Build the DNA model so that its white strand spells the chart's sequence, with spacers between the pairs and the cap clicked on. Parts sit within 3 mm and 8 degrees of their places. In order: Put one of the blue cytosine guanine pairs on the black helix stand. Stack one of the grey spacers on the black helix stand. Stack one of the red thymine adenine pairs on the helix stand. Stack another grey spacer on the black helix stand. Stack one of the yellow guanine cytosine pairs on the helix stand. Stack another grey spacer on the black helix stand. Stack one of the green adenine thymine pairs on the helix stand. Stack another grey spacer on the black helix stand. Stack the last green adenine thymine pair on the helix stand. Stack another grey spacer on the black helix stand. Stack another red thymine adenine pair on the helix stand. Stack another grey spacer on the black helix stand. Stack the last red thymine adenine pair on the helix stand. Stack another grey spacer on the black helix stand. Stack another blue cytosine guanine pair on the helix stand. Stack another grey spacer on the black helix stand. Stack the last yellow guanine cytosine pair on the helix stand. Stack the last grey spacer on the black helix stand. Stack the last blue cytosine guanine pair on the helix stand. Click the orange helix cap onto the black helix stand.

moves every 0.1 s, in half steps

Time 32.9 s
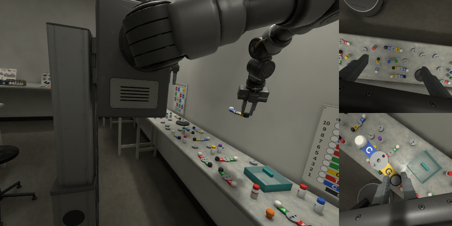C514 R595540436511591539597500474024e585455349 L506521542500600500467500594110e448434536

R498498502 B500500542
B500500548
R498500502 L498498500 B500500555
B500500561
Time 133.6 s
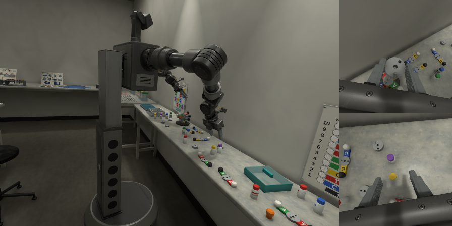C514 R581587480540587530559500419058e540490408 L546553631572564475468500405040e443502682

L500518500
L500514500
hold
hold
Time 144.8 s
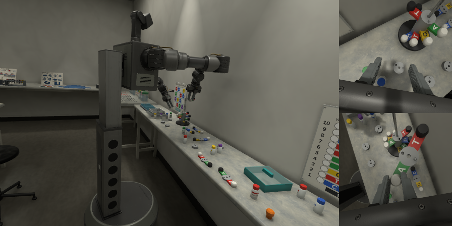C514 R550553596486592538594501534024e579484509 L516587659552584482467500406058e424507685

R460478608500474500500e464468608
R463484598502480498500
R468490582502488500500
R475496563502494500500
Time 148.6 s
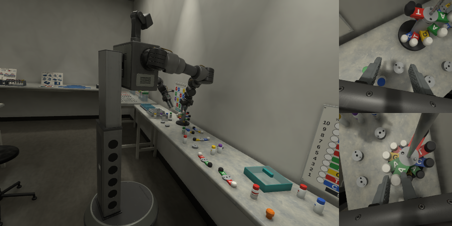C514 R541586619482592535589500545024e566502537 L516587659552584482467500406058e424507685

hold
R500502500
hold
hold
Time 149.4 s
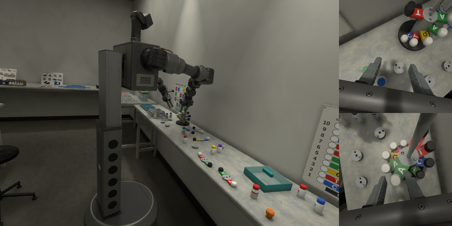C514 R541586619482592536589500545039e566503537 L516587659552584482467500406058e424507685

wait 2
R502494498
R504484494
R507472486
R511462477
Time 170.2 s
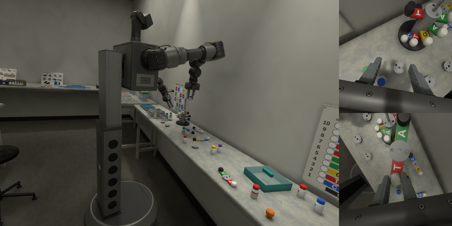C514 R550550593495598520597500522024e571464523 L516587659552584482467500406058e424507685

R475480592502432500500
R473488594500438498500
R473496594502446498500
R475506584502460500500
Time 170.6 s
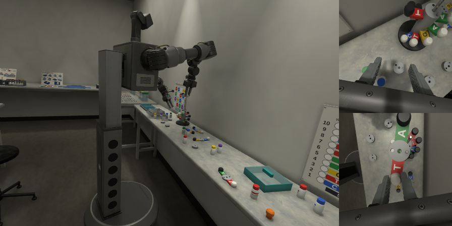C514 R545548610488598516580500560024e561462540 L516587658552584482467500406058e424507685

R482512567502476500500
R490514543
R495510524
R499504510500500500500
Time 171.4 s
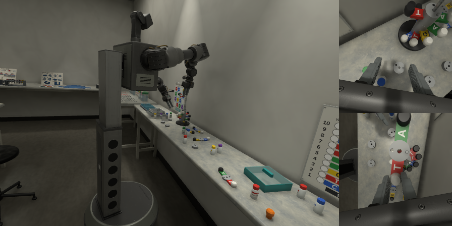C514 R542550621486598515573500568024e554464550 L516587659552584482467500406058e424507685

hold
hold
R500500498
hold
R500498498
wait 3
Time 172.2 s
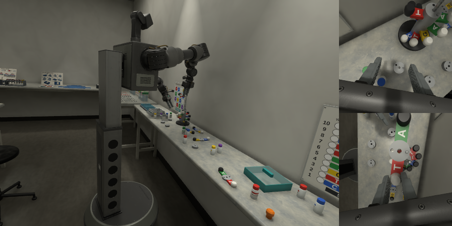C514 R542550621486598515573500568024e554464550 L516587659552584482467500406058e424507685

R506500498
R512502497
R520502495
R526502493
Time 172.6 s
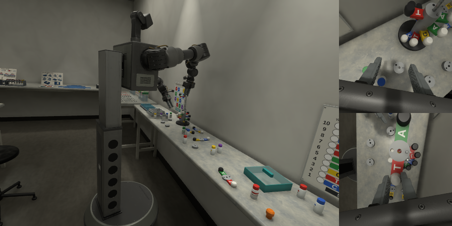C514 R545550620486598515573500568024e554465549 L516587659552584482467500406058e424507685

R530502492
R530504492500500498500
R524504493
R516506495
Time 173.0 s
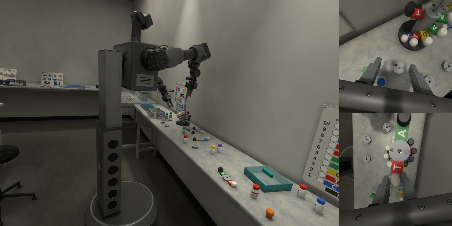C514 R550551619487598515573500568024e556465548 L516587659552584482467500406058e424507685

R508508498
R504510500
R500510500
R500508500
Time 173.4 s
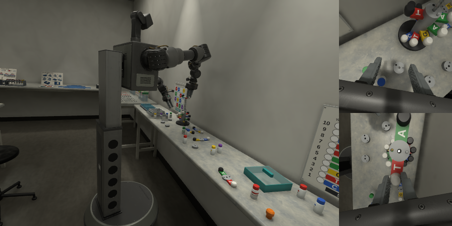C514 R550553619487598515573500568024e556466548 L516587659552584482467500406058e424507685

R498506498
R500506498
R500508498
R500508500
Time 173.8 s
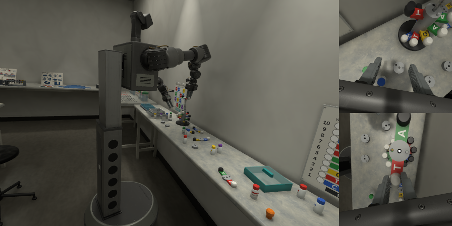C514 R550554619487598515573500568024e556467548 L516587659552584482467500406058e424507685

hold
R500502500
hold
hold
R500510498
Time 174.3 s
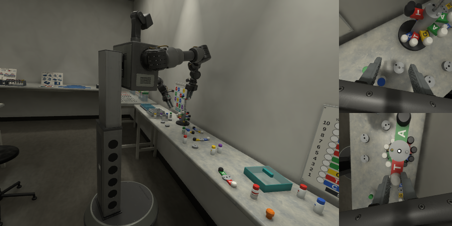C514 R550555619487598515573500568024e556467548 L516587659552584482467500406058e424507685

R500524498
R500552500
R502574500
R500590500
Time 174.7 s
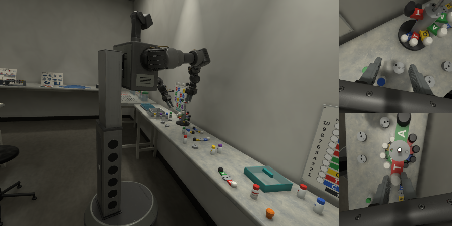C514 R550566619486598515573500568024e557473550 L516587659552584482467500406058e424507685

R500592500
R500574500
R500552498
R500530498
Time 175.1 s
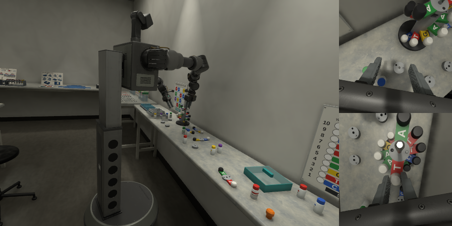C514 R550579619487598515573500568024e556483551 L516587659552584482467500406058e424507685

R500518498
R500510500
R500508500
hold
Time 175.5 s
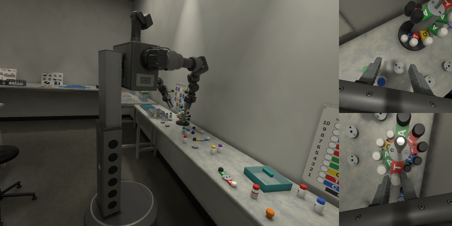C514 R550581619487598515573500568024e556486552 L516587659552584482467500406058e424507685

hold
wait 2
R500502500500500500515
hold
hold
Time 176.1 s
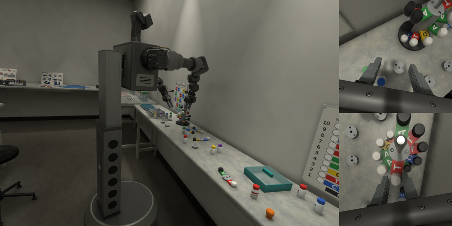C514 R550581619487598515573500568035e556486552 L516587659552584482467500406058e424507685

hold
R500498498 L500502500
R502486496 L498512496
R504474494 L495528490
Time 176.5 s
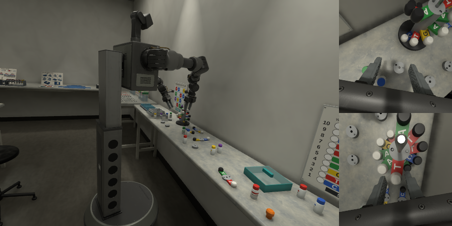C514 R551580618487598515573500568039e556485551 L516589658552584482467500406058e424508685

R505464490 L491554482
R507464478 L487576477
R511476443 L485584475
R513490409498500500519 L487576479
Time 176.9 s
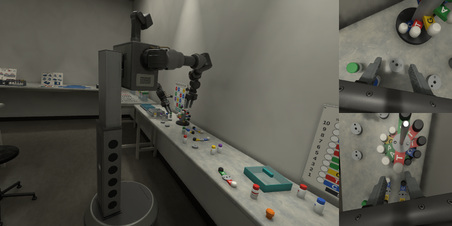C514 R552575612487598515573499568039e560480546 L513602655552584482467500406058e424515683

R516504385 L491554482500500500500
R515508379 L495532488
R515512377 L498516494
R511514381502502502500e548496393 L498506498
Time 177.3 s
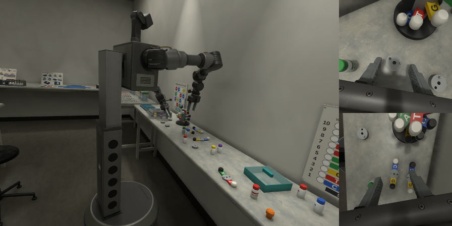C514 R555576589487598515573500568058e572478527 L513609652552584482467500406058e424520681

R512516383502506504500 Le506494502
R511516381504510506500
R513514381504512506500
R511514381506516506500
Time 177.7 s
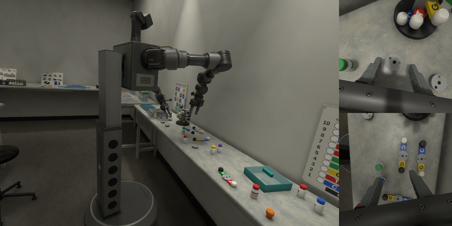C514 R557579567485597519578500563058e580479505 L512609652552584482467500406058e425519682

R512514383508516508500
R512514383508518508500
R514514383508518508500
R514512385508518506500e484514353
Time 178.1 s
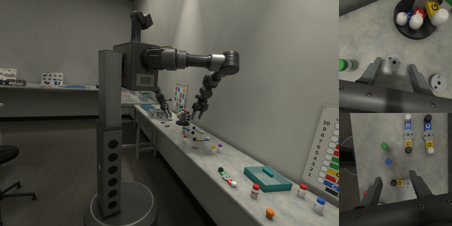C514 R560582544484595526585500553058e581483477 L512609652552584482467500406058e425519682

R512512383510518505500e469522345
R512510383510518505500e455528344
R514510383510518505500
R515508381510520505500
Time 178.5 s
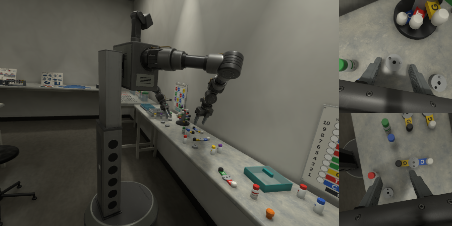C514 R562584522484592535590499543058e573488448 L512609652552584482467500406058e425519682

R514508383510520505500
R514506383510520505500
R514506385512520505500
R514506385512520503500
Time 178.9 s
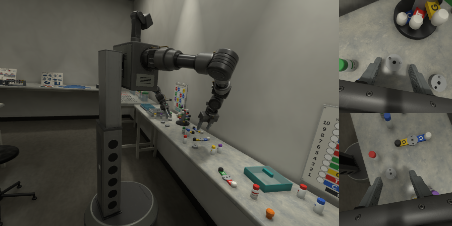C514 R565585500486589544595500530058e557490423 L512609652552584482467500406058e425519682

R514508387510516503500
R514508391506512502500
R511510405
R508510423502504500500
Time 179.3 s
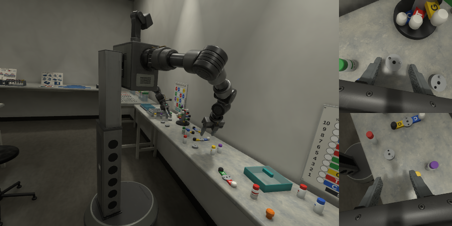C514 R567586480488587549597500523058e541490409 L512608652552584482467500406058e425519682

R505506448
R502504468
R501502484
hold
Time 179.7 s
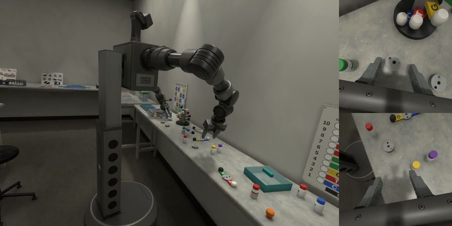C514 R567587474489586549597499523058e537490406 L512609652552584482467500406058e425519682

hold
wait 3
R498500502
hold
hold
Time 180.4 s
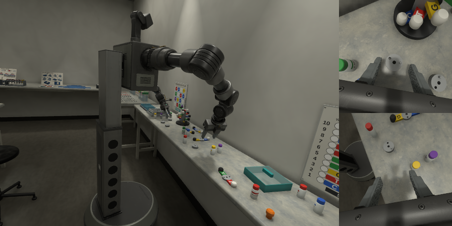C514 R567587474489586549597500523058e537490406 L512609652552584482467500406058e425519682

hold
L506506498
L512514495
L516524495
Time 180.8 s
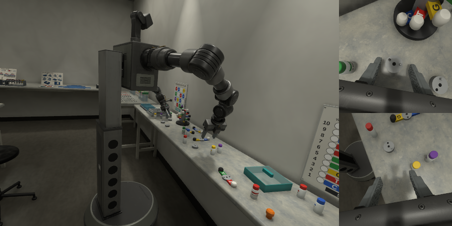C514 R567587474489586549597500523058e537490406 L514610652552584482467500406058e426520681

L516530495
L510530495
L506524496
L502516498
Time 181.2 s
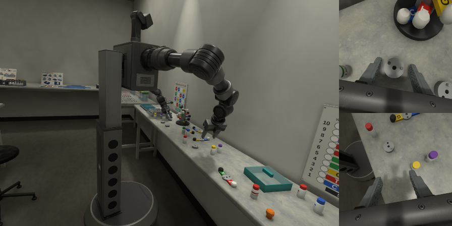C514 R567587474489586549597500523058e537490406 L516615651552584482467500406058e429523679

L500512500500500500477
L498508502
L500504502
hold
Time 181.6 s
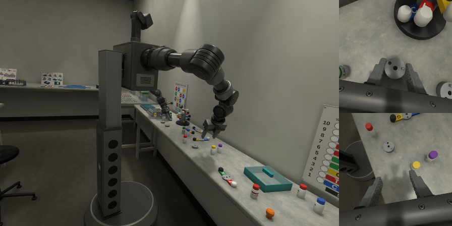C514 R567587474489586549597500523058e537490406 L516617651551584482467500406041e429524679

hold
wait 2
L500488502
L500474500
L504446498
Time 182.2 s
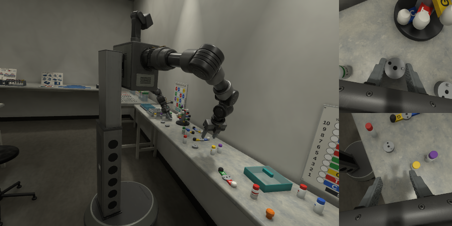C514 R567587474489586549597500523058e537490406 L516614651551584482467500406041e429523679

L508424494500504500500
R500500500 L519404485500510500500
L529396476500514502500
L538396470500518502500
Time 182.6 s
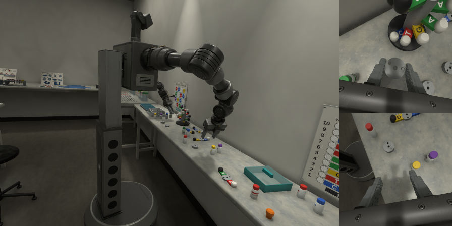C514 R567587474489586549597500523058e537490406 L520596648550584479461500408041e430515682

L542396470500518500500
L542396468500520500500
L540394468500520500500
L540394470500520500500
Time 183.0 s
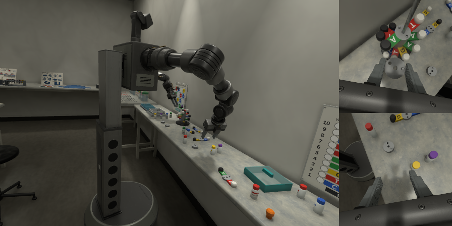C514 R567587474489586549597500523058e537490406 L528576642547584473450500414041e438504683

L540396472500518500500e548432495
L537404474500516500500
L533414476500514500500
L527432478500510502500
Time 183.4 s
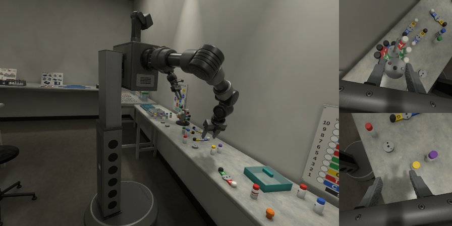C514 R567587474489586549597500523058e537490406 L535558637544584468441500419041e446492682

L523446485500506500500
L517464489
L512478493
L506490496
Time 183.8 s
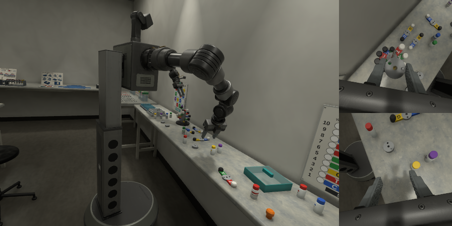C514 R567587474489586549597500523058e537490406 L538552635543584467440500420041e450487680

hold
hold
L504500498
L510500493
L519500489
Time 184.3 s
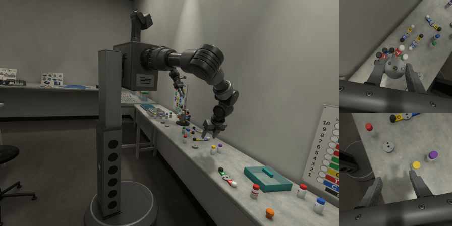C514 R567587474489586549597500523058e537490406 L539551634544584467440500420041e451487680

L527502486500500502500
L529504484
L529504482
L523504485
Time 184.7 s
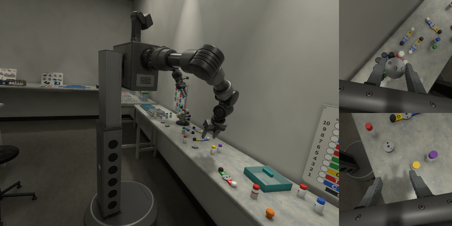C514 R567587474489586549597500523058e537490406 L545552631543584467440500420041e457487677

L515504489
L508508496
L502512500
L500518502
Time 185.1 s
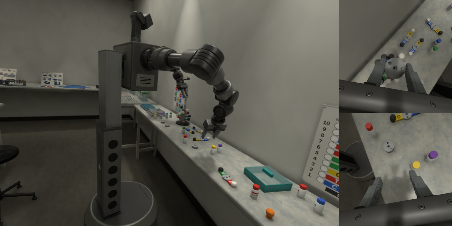C514 R567587474489586549597500523058e537490406 L546554630543584467440500420041e460488676

L500520500
L500514500
hold
hold
hold
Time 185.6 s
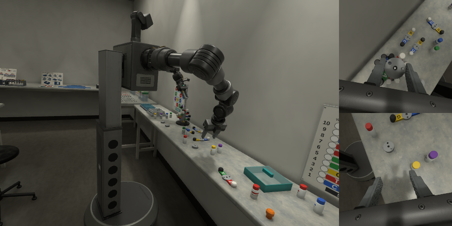C514 R567587474489586549597500523058e537490406 L546556630543584467440500420041e460490676

L498510500
L500524500
L500550500
L500570500
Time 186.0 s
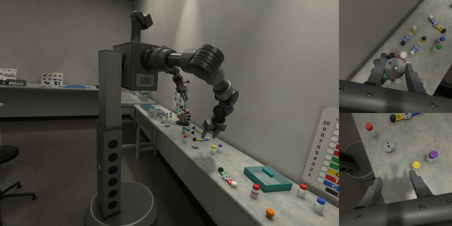C514 R567587474489586549597500523058e537490406 L546562630543584467440500420041e460493675

L500584500
L500584500
L500570500
L500550500
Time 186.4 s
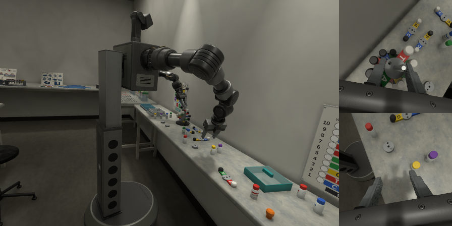C514 R567587474489586549597500523058e537490406 L546577630543584467440500420041e460502674

L500530502
L498520500
L500510500
L500504500
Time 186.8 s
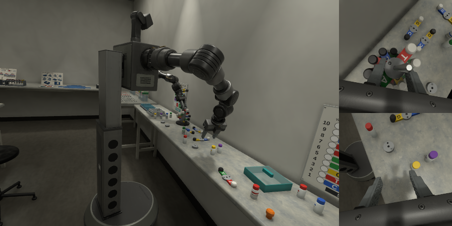C514 R567587474489586549597500523058e537490406 L546580630543584467440500420041e460505673

hold
hold
L500502500500500500514
hold
hold
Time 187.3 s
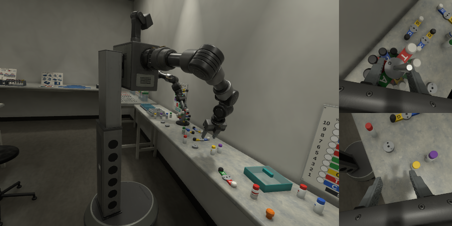C514 R567587474489586549597500523058e537490406 L546581630543584467440500420054e460505673

hold
R504502496 L496494502
R509508489 L490482507
R519518475502504502500 L483468511
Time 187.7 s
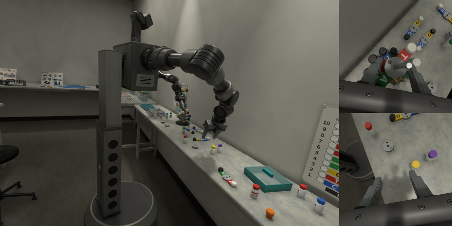C514 R568588473489586549597500523058e537490406 L546580631543584467440500420055e460505674

R530530456506510502500 L473456516
R541540438512520501500 L454458509500496502500
R544548423516528501500e506496502 L433472490502490502500
R543548413520534501500e512496505 L418496464502484504503
